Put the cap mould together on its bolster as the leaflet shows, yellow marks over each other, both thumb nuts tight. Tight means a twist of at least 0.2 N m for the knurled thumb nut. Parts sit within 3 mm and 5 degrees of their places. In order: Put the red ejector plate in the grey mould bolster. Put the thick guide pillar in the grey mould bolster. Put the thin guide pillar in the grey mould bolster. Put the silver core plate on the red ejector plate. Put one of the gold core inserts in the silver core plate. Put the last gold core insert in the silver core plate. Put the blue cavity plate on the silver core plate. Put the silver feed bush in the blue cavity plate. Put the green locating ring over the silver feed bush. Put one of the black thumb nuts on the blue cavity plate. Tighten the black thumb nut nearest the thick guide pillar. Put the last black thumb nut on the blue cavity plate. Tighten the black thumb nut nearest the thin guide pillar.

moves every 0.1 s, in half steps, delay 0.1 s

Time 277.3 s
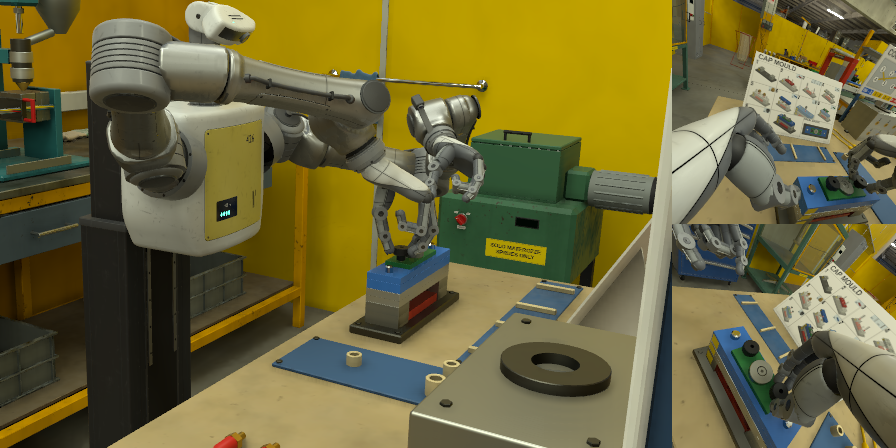C514 R531583572500600500600500498019t515531634i526566635m507566635r489543570e435513524 L556570618465558426410500543030t513482634i516417635m507453580r489457571e560583742

R498498502500542500500t502520494i499490497m499492497r500500497
R500498502500574500500t501519495i498489497r500500497
R500498502500600502500t501518494r500500497e582450548
R502498502498612502500t501519494r500501497
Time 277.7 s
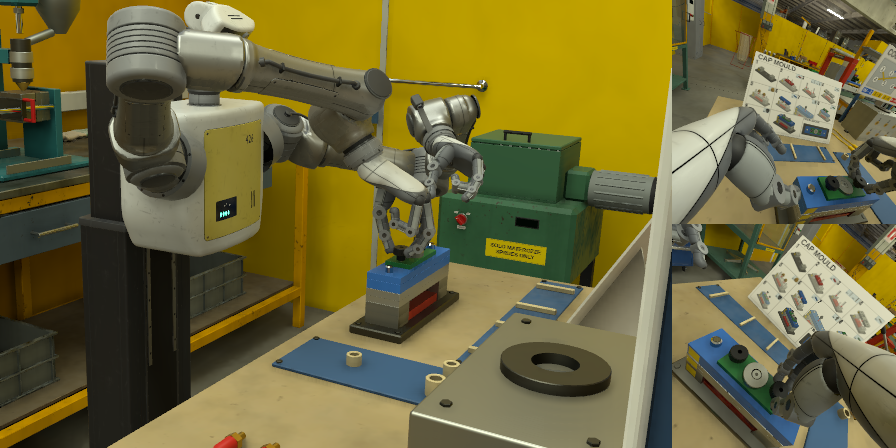C514 R531583572500600502592501460017t516532634i526567635m506565634r489543566e440509527 L555570618465558426410500543030t513482634i516417635m507453580r489457571e560583742

R502498502496616501500t501519494r500501497
R500498502496618499500t501520494r500501497e611470574
R500498502496616501500t501520494
R500498502498616502500t501520494r500501498
